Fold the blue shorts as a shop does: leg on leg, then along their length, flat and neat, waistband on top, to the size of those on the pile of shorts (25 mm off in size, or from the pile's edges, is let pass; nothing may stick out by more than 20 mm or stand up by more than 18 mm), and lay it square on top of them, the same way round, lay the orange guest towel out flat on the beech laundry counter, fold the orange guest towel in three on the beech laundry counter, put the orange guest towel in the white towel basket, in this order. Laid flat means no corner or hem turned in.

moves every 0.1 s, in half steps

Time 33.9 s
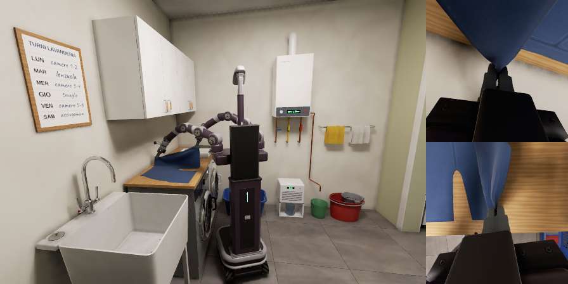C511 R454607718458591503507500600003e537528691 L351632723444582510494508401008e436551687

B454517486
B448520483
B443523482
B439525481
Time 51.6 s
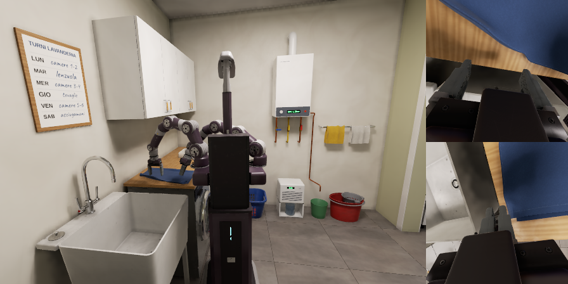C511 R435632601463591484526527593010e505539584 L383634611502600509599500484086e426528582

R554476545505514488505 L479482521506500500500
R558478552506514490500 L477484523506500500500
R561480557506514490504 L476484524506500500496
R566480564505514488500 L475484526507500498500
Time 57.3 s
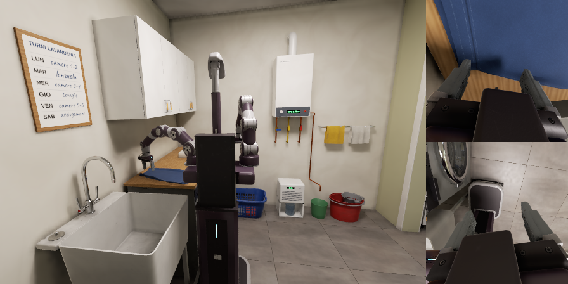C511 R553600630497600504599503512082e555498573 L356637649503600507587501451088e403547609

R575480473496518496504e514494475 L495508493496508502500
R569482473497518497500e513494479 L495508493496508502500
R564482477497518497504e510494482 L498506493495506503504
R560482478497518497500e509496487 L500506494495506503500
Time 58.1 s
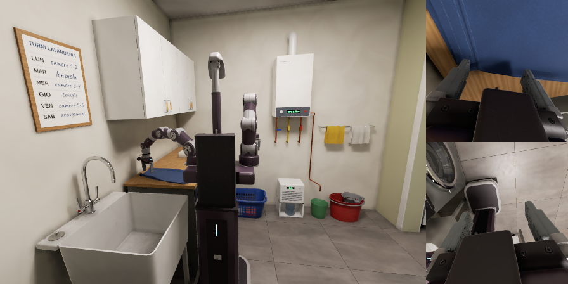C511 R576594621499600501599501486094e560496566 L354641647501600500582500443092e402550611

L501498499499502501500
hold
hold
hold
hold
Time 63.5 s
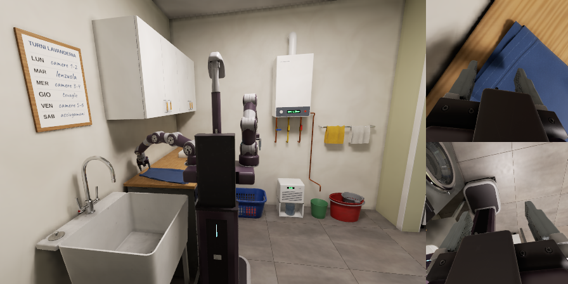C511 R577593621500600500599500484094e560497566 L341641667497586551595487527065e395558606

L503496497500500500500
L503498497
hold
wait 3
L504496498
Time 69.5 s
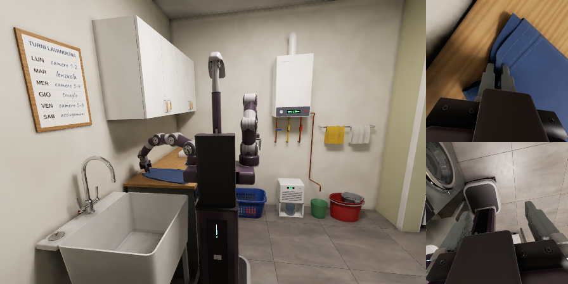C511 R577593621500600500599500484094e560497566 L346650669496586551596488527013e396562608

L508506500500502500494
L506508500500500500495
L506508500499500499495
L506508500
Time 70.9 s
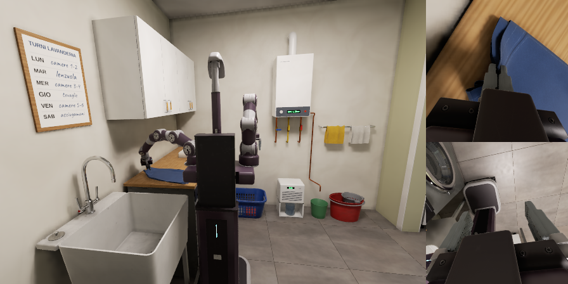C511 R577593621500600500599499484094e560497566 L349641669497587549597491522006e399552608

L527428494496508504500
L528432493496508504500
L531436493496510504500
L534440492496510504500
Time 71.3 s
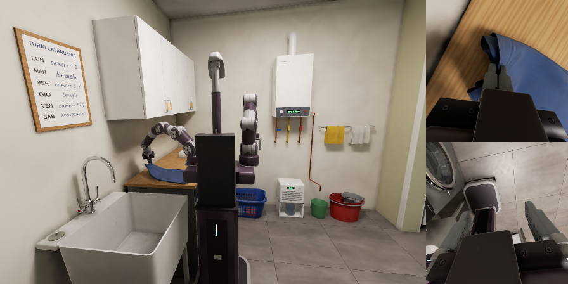C511 R577593621500600500599500484094e560497566 L355628668497588547599495516006e404539607

L536444492495510506500
L542446492496512507500
L546448490496512507500
L552450490495512509500
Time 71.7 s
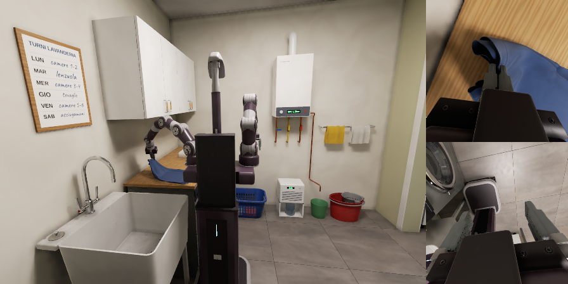C511 R577593621501600500599499484094e560497566 L363617667496589545600501508006e411528605

L555454490495512509500
L556458488495512509500
L556464488495512506500
L559468488496510507500
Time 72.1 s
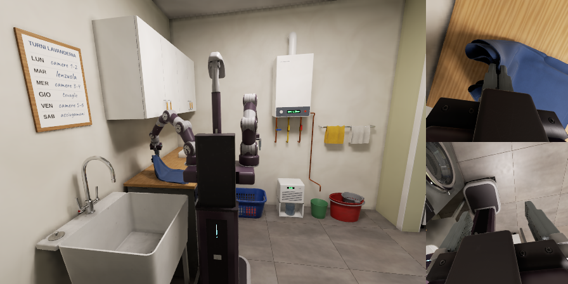C511 R577593621500600500599499483094e560497566 L374609665494590543600507500006e421518602

L562472488495510509500
L564474488496512510500
L567476488498512509500
L570480488498510509500
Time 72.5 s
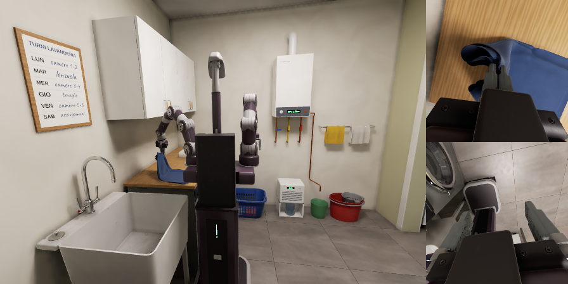C511 R577593621501600500599499484094e560497566 L387604663490590541599514493006e431510599

L570482488496510510500
L569486486496512510500
L570490488498512509500
L571498486501510511500
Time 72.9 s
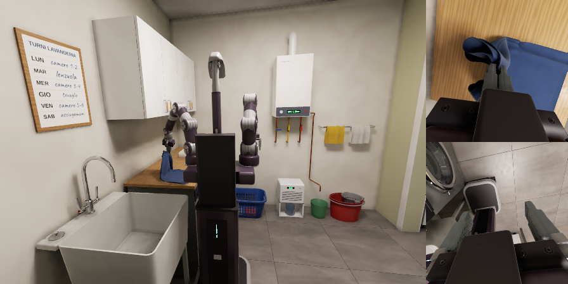C511 R577593621501600500599499484094e560497566 L401602660487590541597521485006e441505595

L574504486504510514500
L577510486507510517500
L579514487507510517500
L576518487508510515500
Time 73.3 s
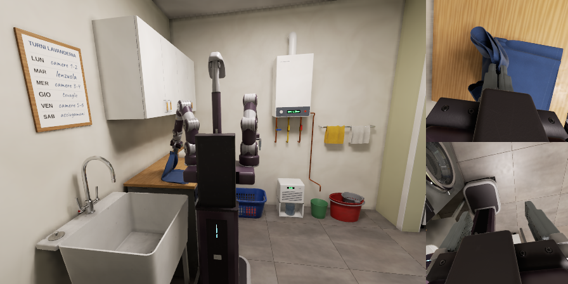C511 R577593621500600500599500484094e560497566 L417604657479587545592533480006e450501591

L570518490508512515500
L560516492507510517500
L548512492507510517500
L529506494
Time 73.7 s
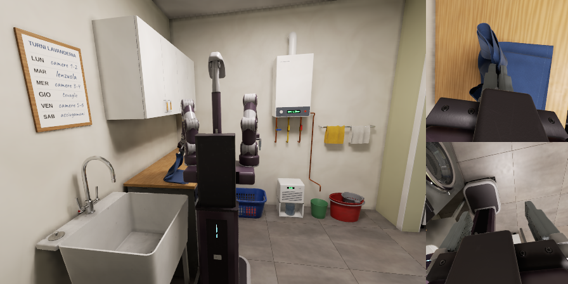C511 R577593621500600500599500484094e560497566 L429608656472581551586545475006e455500593

hold
hold
hold
hold
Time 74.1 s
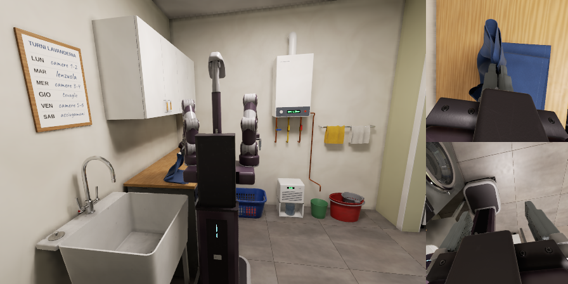C511 R577593621500600500599500484094e560497566 L430608655472581552585546475006e455501593

hold
L500498497
hold
hold
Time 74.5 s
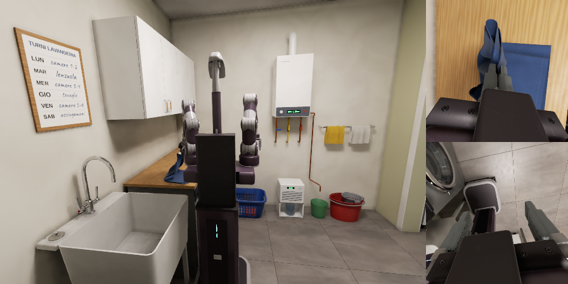C511 R577593621500600500599500484094e560497566 L430608655472581552585546475006e455501593

L499498499501500501500
hold
L500498497
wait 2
L511506497502504504500
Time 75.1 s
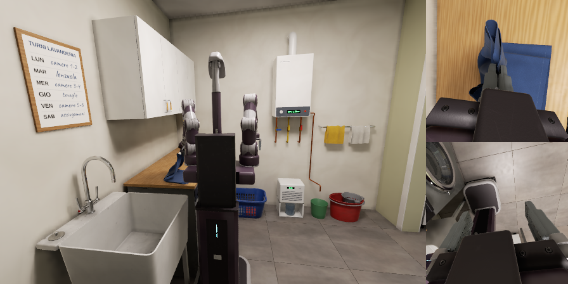C511 R577593621500600500599500484094e560497566 L430608655472580553585547475006e455501593

L521514495505506510500
L534524492506508514500
L541528491506508514500
L543530490506508514500
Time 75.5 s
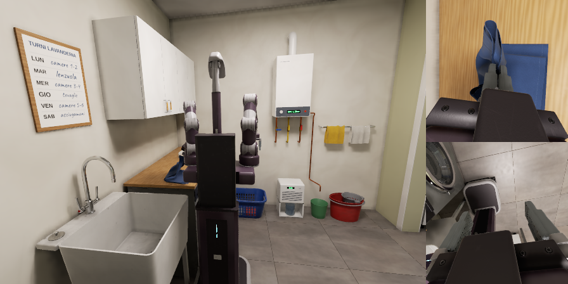C511 R577593621500600500599500484094e560497566 L436613654468576557579554473006e458504598

L546532490506508514500
L546536490506508514500
L545536489506508514500
L541536491506510514500
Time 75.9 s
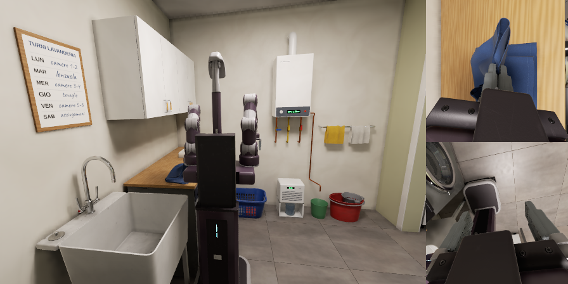C511 R577593621500600500599500484094e560497566 L445620653463569562572564471006e466512608

L536534492506510514500
L529534491506508511500
L525534493505506510500
L521538492505506510500
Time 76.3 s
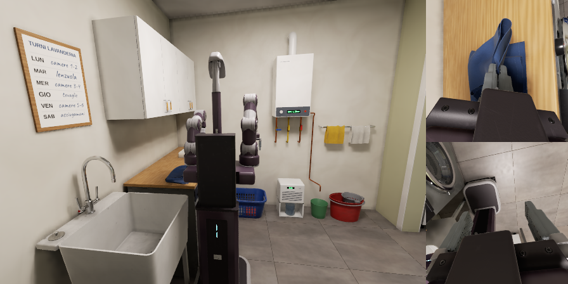C511 R577593621500600500599500484094e560497566 L451628652461563567564571470006e475522616

L519538493505506510500
L519538493505508510500
L518538495505506510500
L515536495505506510500
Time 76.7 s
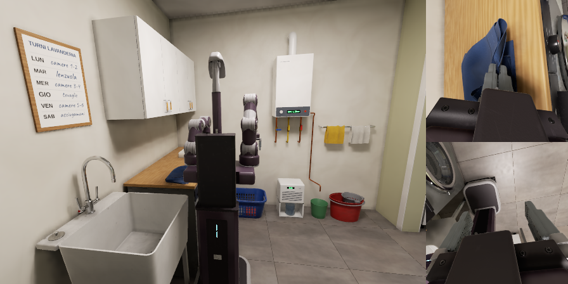C511 R577593621500600500599500484094e560497566 L455636651460558571557576470006e483535621

L515532495505506510500
L512526495505506510500
L510522495505506510500
L505514497502504507500
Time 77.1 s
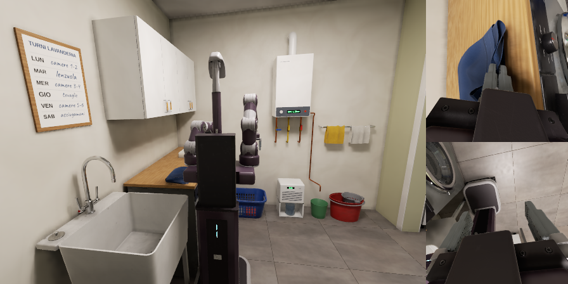C511 R577593621500600500599500484094e560497566 L458642650459552574550581470006e490545623

L503504497500502503500
hold
hold
L504498496501500501500
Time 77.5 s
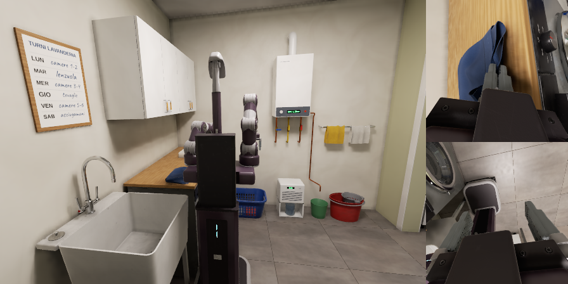C511 R577593621500600500599500484094e560497566 L458643650458552575549582470006e491546623

L510496495502498504500
L514496494502496504500
L517496493502494504500
L517496493502494504500
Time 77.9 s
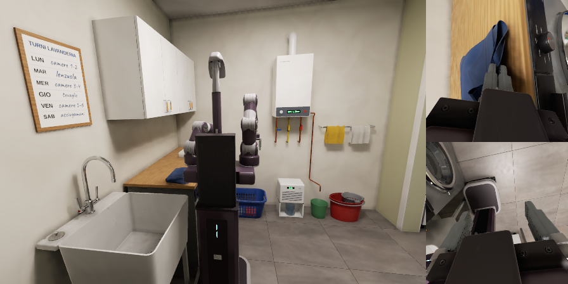C511 R577593621500600500599500484094e560497566 L461642649454550574547584473006e496547621

L517496493500496506500
L517500493500498506500
L517502493503498505500
L515504495503496505500
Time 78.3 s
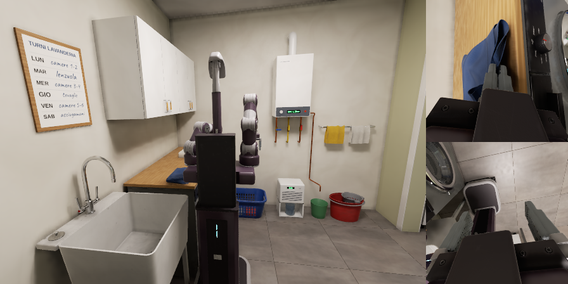C511 R577593621500600500599500484094e560497566 L465642648451547574544586475006e502548618

L515506495503496505500
L512506492503498505500
L511504494503498505500
L504502496
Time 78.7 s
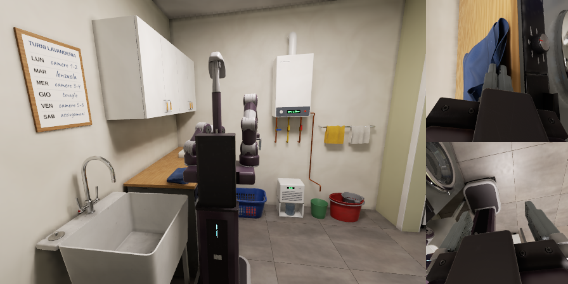C511 R577593621500600500599500484094e560497566 L467644648448543573541588477006e508551615

hold
L499500499
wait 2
L500498497
L500498497500500500510
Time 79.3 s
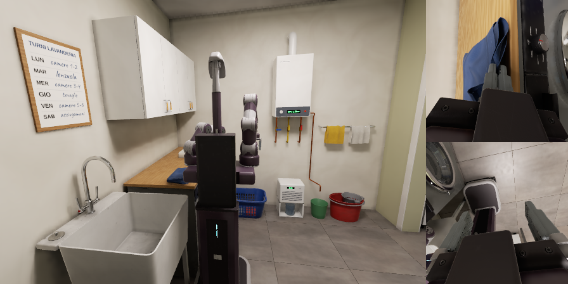C511 R577593621500600500599500484094e560497566 L467644648448543573541588477006e508552615

L499496499500500500504
L499496499500500500503
L499496499
L499496499500498500509
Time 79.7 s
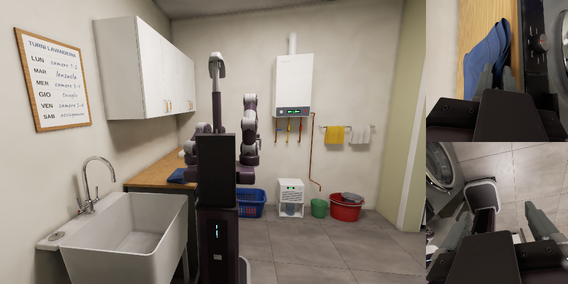C511 R577593621500600500599500484094e560497566 L467643648447543573541588477019e508551615

hold
L498498496497496500500
L498500490494488500500
L495500482494482500500
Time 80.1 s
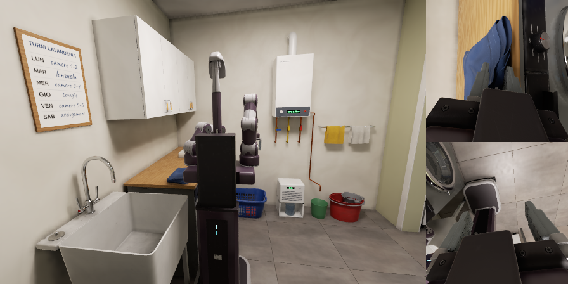C511 R577593621500600500599500484094e560497566 L467643647444545570542588477028e508550615

L493500475494480500500
L491498471493478499503
L490500469493478499500
L490500469493480499500
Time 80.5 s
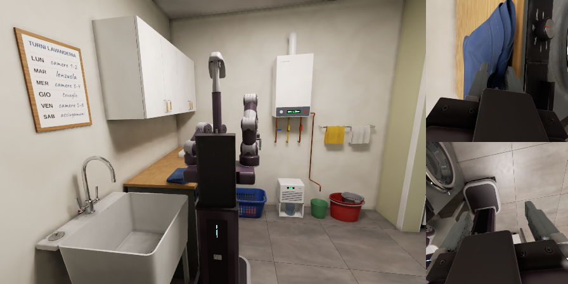C511 R578593621500600500599500484094e560497566 L466643642436547560545587479031e510548613

L493500472493484499500
L494500473496486499497
L493500472496486499496
L494500473496486499500
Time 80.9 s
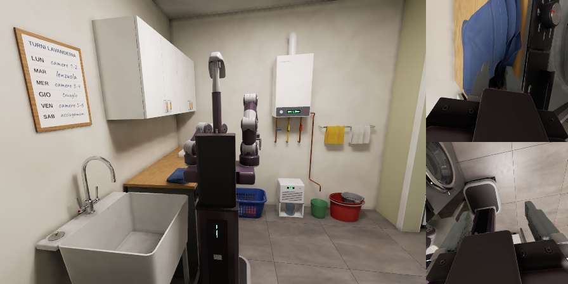C511 R578593621500600500599500484094e560497566 L465644636429550550548586482027e512546612

L493500475496486499503
L493500478494486500500
L495500482496486499500
L498500487496488499500
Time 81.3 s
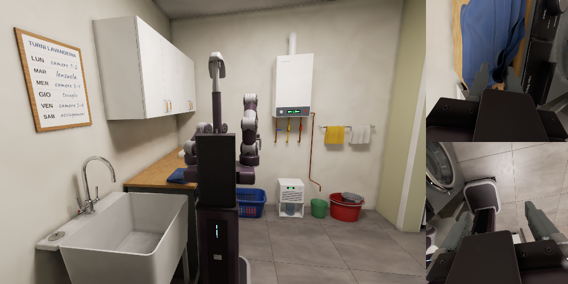C511 R578593621500600500599500484094e560497566 L464644632425552541550585483030e512545612

hold
hold
hold
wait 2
L496498499
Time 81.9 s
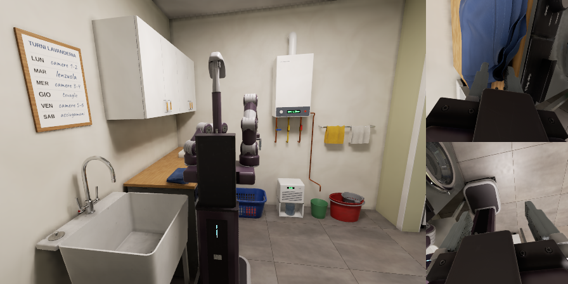C511 R578593621500600500599500484094e560497566 L464644631424552538550585484030e512545612

hold
hold
hold
L502500489500498500500
L506500478500496500503
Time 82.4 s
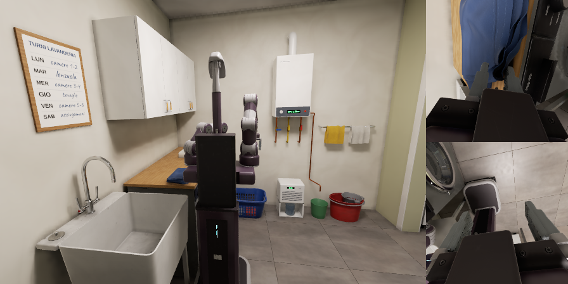C511 R577593621500600500599500484094e560497566 L464644630424552538550585484030e512545612

L510500471499496499500
L511500470499496499500
L512498468499496499500
L511498470499496499500
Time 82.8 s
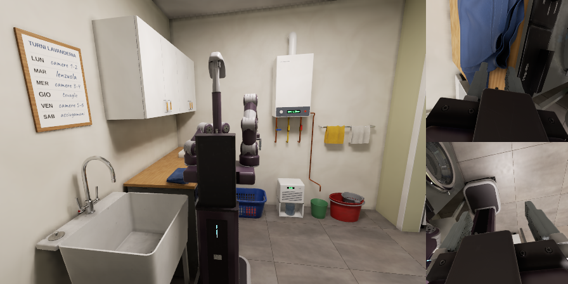C511 R578593621500600500599500484094e560497566 L466644624423553535551585485033e516545608

L509500475499494499500
L503500481499494499506
L500492492497496492500
L497484497495496485506
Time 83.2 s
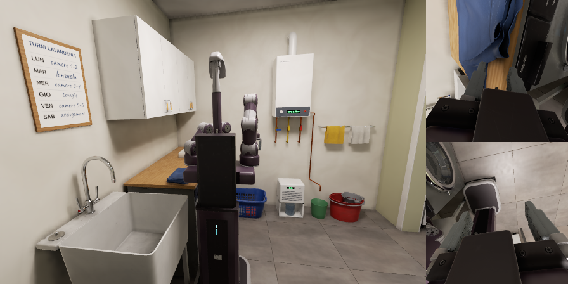C511 R578593621500600500599500484094e560497566 L468643621423555532554583486039e517543605

L494476500495496482500
L496480499497498489500
hold
L499498499
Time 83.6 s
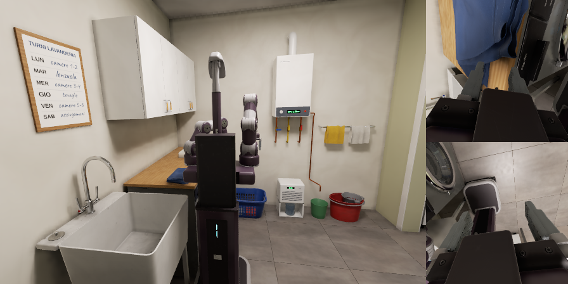C511 R577593621500600500599500484094e560497566 L467640621428563529561578484045e512535606

hold
hold
hold
L500492506498492496533
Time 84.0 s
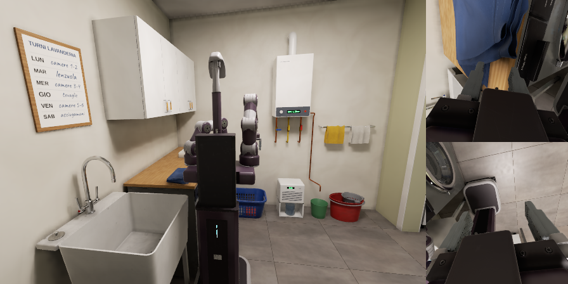C511 R578593621500600500599500484094e560497566 L467640621427562529561578484045e512535606

L502486513497486495516
L502480518497482495500
L503476521497482495467
L504474522495482493500
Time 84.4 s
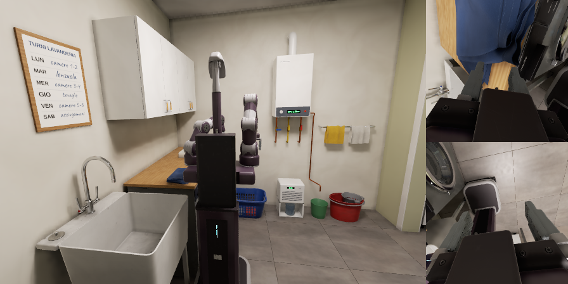C511 R578593621500600500599500484094e560497566 L468636625427567518566574491045e506530610

L504474525495484493505
L502474528501494490500
L496472534508506485505
L491470540510512482500
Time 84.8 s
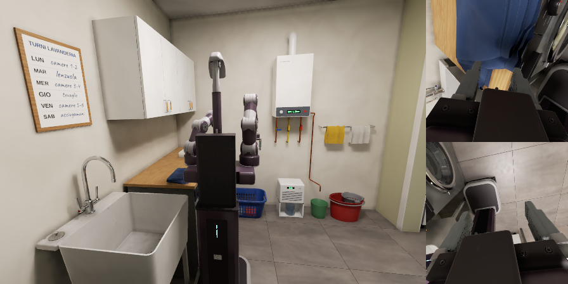C511 R578593621500600500599500484094e560497566 L468631632433573517573568493055e499522611

L487466545512514481505
L481466548510514480500
L476468548509512481505
L472470547510512482500
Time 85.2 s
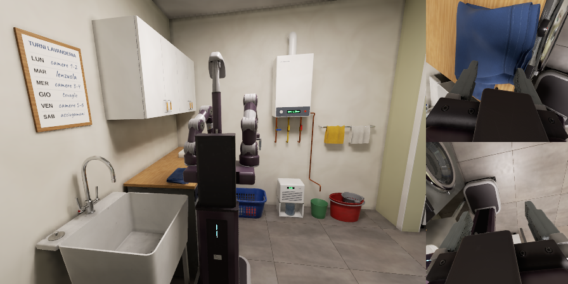C511 R577593621500600500599500484094e560497566 L464624642447580527581557490065e486513608

L468474541510514482505
L465480530510514482500
L462484522509512481506
L453490514506508481500
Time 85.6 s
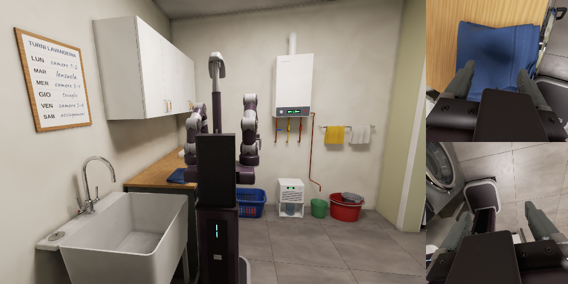C511 R577593621500600500599500484094e560497566 L457621649461585537587546485076e474508604

L444496509500502482506
L434498508498500482500
L425498508498500482506
L421498507498500482500
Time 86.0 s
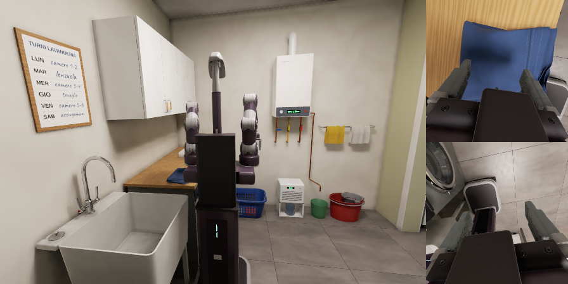C511 R577593621500600500599500484094e560497566 L443621650474590536593533484088e462506601

L425496506498500482500
L452496503
L482498500500498497500
Re500502500 Le496494513
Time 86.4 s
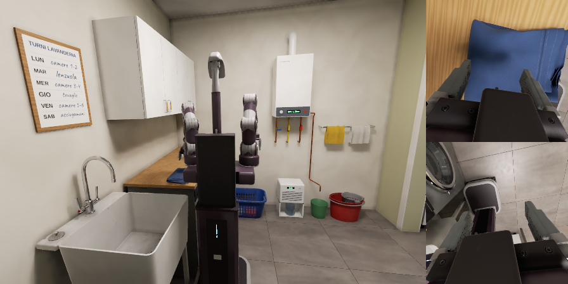C511 R577593621500600500599500484094e560497566 L435621651481592535595526484088e454506601

hold
L501498499500500500500
hold
hold
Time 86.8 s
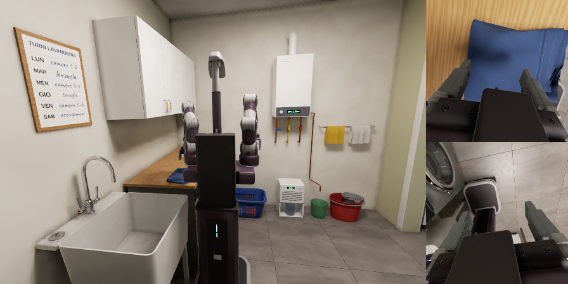C511 R577593621500600500599500484094e560497566 L435621651481592534595526484088e453505602

hold
L494500500500500497506
L479498503498500490500
L462498501496500486500
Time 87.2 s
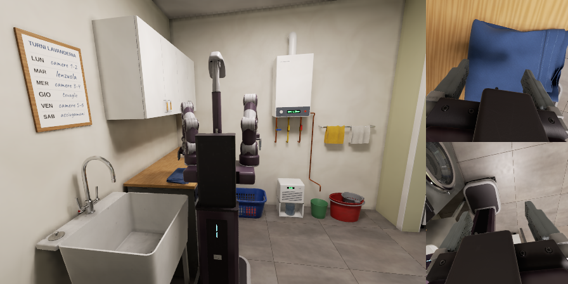C511 R577593621500600500599500484094e560497566 L433621652485593534596522484094e452505602

L457502491489500488500e466502505
Re500500500 L461504484481498491500e471504512
L460508473473496492500
L458510466471496493500
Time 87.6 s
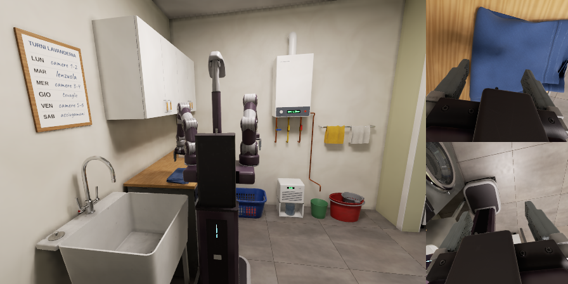C511 R577593621500600500599500484094e560497566 L425622649492597521598511483094e445506604

L467512465475496491500
L474510466475498491500
L480508471475498491500
L485506478477498493500
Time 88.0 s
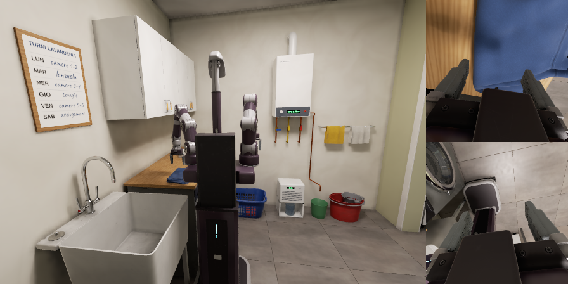C511 R577593621500600500599500484094e560497566 L420624643499600504599502483094e440509606

L492504488
L497500495496500499500
hold
L503498497
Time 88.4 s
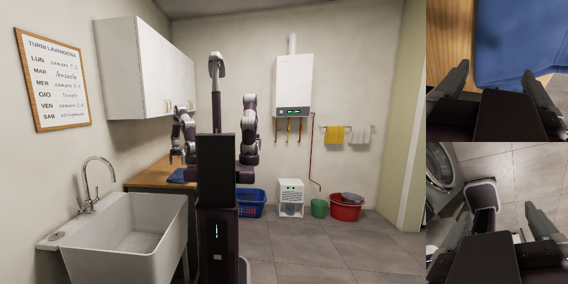C511 R577593621500600500599500484094e560497566 L419625642500600500599500483094e439510608

Re498510493 L505500497500498500500e505506494
L521506497500488500500
L539512495500478500500
L558514492501472501500
